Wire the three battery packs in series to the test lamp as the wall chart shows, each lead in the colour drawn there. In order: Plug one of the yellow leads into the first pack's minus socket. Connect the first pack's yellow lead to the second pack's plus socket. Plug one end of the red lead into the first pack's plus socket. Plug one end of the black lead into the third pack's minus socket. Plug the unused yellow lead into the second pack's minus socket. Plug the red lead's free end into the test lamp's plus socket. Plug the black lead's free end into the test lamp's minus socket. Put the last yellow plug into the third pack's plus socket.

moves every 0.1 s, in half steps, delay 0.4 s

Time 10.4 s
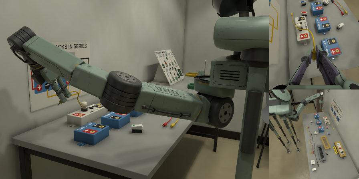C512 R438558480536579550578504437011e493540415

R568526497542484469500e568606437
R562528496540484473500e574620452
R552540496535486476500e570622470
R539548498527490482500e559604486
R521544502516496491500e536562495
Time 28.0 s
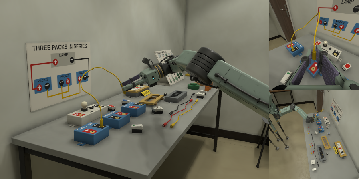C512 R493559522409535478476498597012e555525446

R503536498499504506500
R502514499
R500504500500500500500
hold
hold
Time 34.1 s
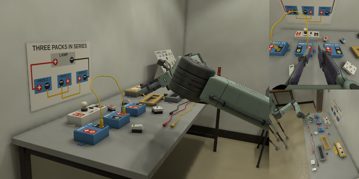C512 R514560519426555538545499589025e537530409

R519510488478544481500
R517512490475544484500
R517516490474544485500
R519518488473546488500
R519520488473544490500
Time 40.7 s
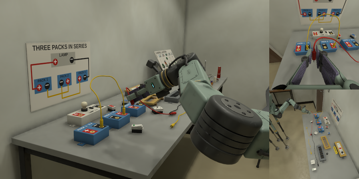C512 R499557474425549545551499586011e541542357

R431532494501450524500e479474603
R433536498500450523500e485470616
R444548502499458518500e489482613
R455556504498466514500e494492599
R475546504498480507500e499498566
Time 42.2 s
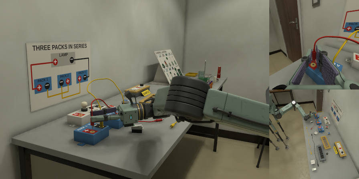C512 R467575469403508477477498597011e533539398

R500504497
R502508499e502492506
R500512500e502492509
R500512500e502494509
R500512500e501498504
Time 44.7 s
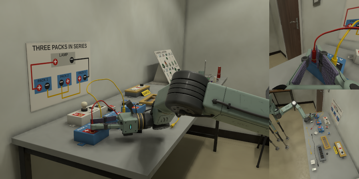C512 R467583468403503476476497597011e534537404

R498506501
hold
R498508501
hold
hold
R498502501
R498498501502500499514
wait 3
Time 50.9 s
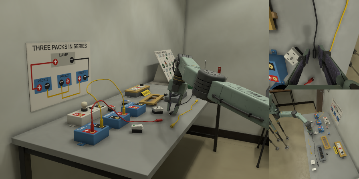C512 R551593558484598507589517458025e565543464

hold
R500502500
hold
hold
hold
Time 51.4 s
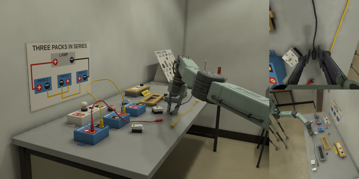C512 R551594558484598507589517458023e565544464

hold
hold
hold
hold
R499484498
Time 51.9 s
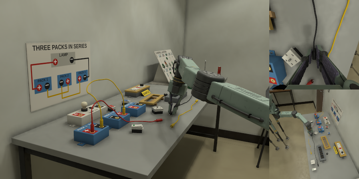C512 R551594558484598507589518458012e564544464

R498462494503496498500
R496426478512488493500
R494404459520480490500
R489406446526472488500
R486418441530468487500
R482434443533466488500e434480392
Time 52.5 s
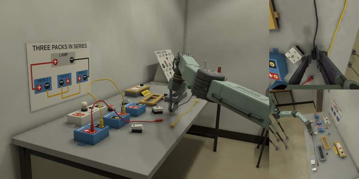C512 R551589557485598509590517460012e564542463

R478444444533464490500e444486395
R474456449531462494500e458488404
R472464453531460494500
R470472463530460497500
R467480472528460501500e480506443
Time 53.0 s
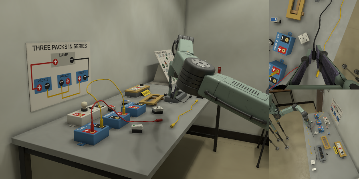C512 R547567543489594532598515491012e547532439

R466486485528458504500e482522466
R465492496526458505500
R467496510527458510500
R471500522527458512500
R472502533526456515500
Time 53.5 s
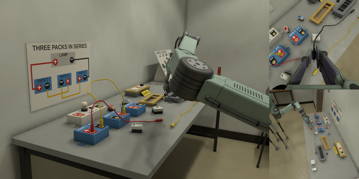C512 R539558533475583550595510531012e538530417

R472504539525458516500e511510552
R471508544524460519500e510532567
R467514550525460524500e518532577
R465516554525462526500e527520580
R462520556524464529500e539510586
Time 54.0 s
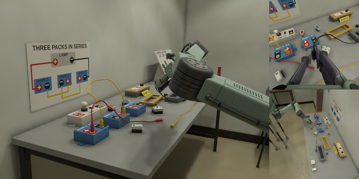C512 R531558538446565553574507567012e539530418

R456530555522464533500
R452538553520468537500
R460550543515476534500e547536580
R468556531511482524500e548522567
R482546519506490515500e535512544
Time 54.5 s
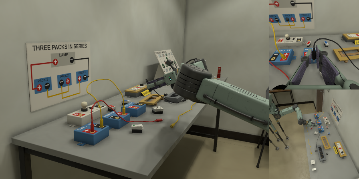C512 R521562552417538541545502589012e545536438

R493534508502496506500e518506521
R497518500
hold
hold
hold
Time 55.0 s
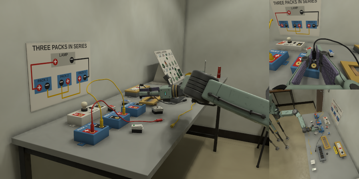C512 R513574561405514529529500596012e557543457

hold
R500502500503498500500
R498504501
R498508501502500499500
R500510500
R502512499
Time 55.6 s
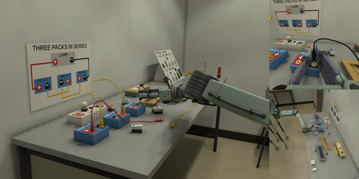C512 R513576561405514528528500596012e557543457

R500512500
R500512500
R502510499
R503512498
R504516499e505496504
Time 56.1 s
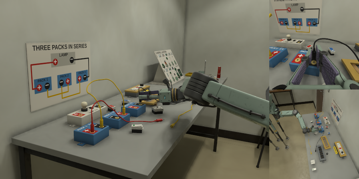C512 R513578561405514528528498596012e557545458

R504520499e506496505
R502520499e505500506
R500524500e502502503
R500526500e502502503
R500528500e502504503
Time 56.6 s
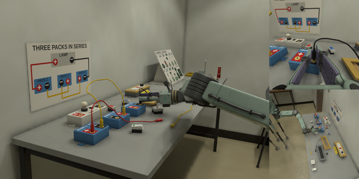C512 R513580561405513528528498596012e557545458

R497532500
R497530500
R497534500
R498538501
R498544501
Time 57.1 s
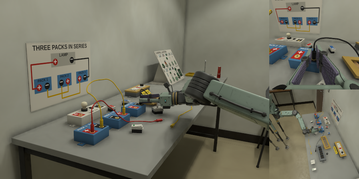C512 R514582561405512528528498596012e559545459

R498544501
R497506502499500498500
hold
hold
hold
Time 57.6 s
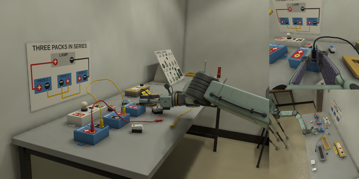C512 R514582561405510528528498596012e559546460

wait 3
R498508501
hold
hold
R497504502
R497500502499500498513
hold
R498500501
hold
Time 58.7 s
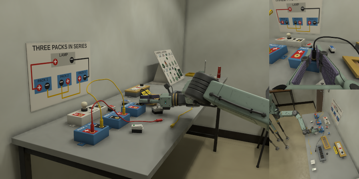C512 R514582561405510528528498596012e559546460

hold
hold
R503500500
R515496496
R530484490502502499500
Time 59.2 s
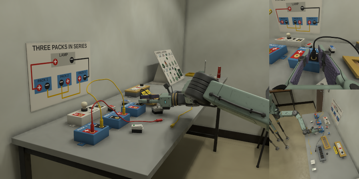C512 R514582561405511528528498596025e559546460

R536446485498508491500
R536410481494516482500
R534410472488526471500
R535436466484534465500e450444403
R532458463480536463500e439490401
R531470462478538464500e439518408
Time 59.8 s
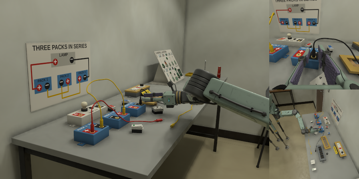C512 R519578559406514530530498595025e558540457

R528478457476540465500e449522416
R524484455474542469500e461514422
R520490453474540472500
R520496453474538475500
R517502452473540478500
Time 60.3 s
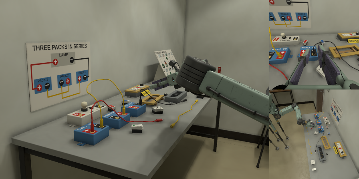C512 R528561550427545551556499583025e545530434

R516506451470542480500
R514510449468542481500
R514514449468542484500
R512518449466544485500
R512522449464546489500
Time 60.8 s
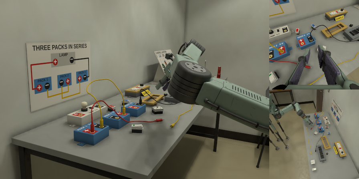C512 R534559537461573557582499557025e537532416

R511526452464546492500
R510528453465544496500
R506530451464546499500
R506532451466546501500e506494518
R505536454465544504500
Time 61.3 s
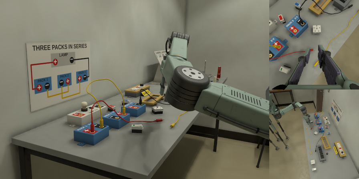C512 R538563524492591541598500521025e535535413

R504538455466542508500
R504542462472540509500
R504542475478532507500
R503538488485520506500
R504530499492510503500
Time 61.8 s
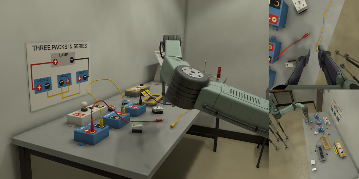C512 R540571511503599511598500479025e537535417

R504516502
hold
hold
hold
R504504509
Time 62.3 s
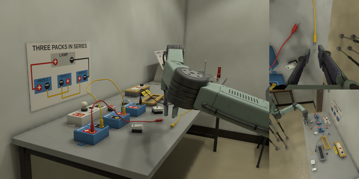C512 R541581505497600493590500456025e537537420

R510512520
R518526534
R522540543
R518544534
R509542518
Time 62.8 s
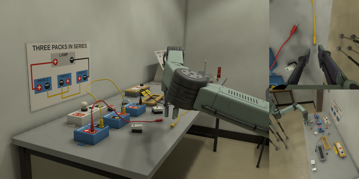C512 R541582506497600493590500456025e537537421

R503530508
R501520502
R500510500
hold
R500502500500500500475
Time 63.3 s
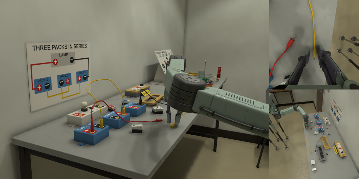C512 R545592514497600493590499456025e539542429

hold
hold
hold
hold
hold
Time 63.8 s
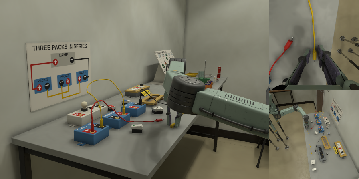C512 R546594514497600493590499456021e538543429

hold
hold
hold
hold
R500484497501498502500
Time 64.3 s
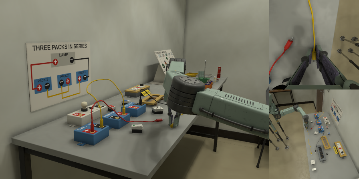C512 R546594514497600493590499456011e538543429

R500462493504496499500
R499428476511486494500
R498406454518476491500
R496402438526468491500
R493410428530462490500
R490422423533458490500
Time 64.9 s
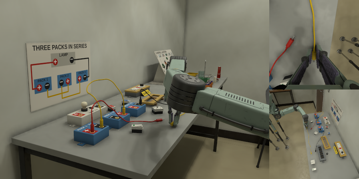C512 R546591514497600495590500457011e538541428

R489436426532458493500
R485446426530458497500e502508379
R482452426530458500500
R478462431528458501500
R475470434528456504500
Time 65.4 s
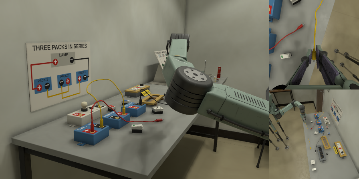C512 R544567497502598520599500486011e534534400

R470478443526454508500
R467484452524454509500
R462490466524454512500
R457494480524456515500
R455500496522456516500
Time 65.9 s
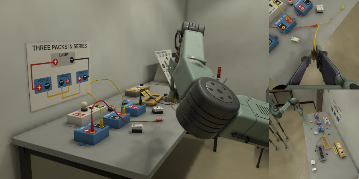C512 R539555478488589545597499526011e537537368

R452504513520456517500e505480504
R450506527520458520500e496476528
R449510538518458521500
R446512548518458524500e476476575
R443514558516458525500e461500602
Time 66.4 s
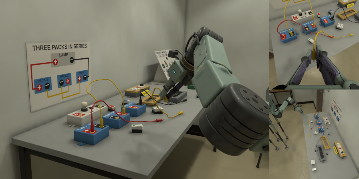C512 R528552471458574552577499563011e544535353

R439518566514458529500e461504622
R437522570513458530500
R436526571511458534500
R434530569509458536500
R435538566505460536500e501514649
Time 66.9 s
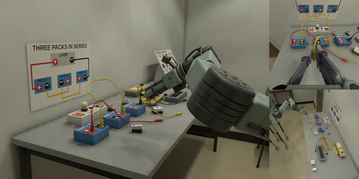C512 R514555481427554541548499588011e539531369

R437546562502462536500e511526644
R448554551501468532500e520526630
R464558535500478523500e523518598
R478546521500488513500e519510566
R492532509501494504500e511504532
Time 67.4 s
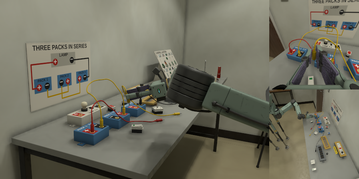C512 R496563500404526511511499599011e535532406

R498516501
hold
hold
hold
hold
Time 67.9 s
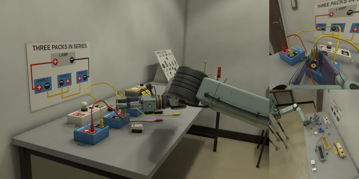C512 R487575508400507494494498600011e540537429

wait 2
R500502500
R499504498
R499506498
R500508500
R500510500
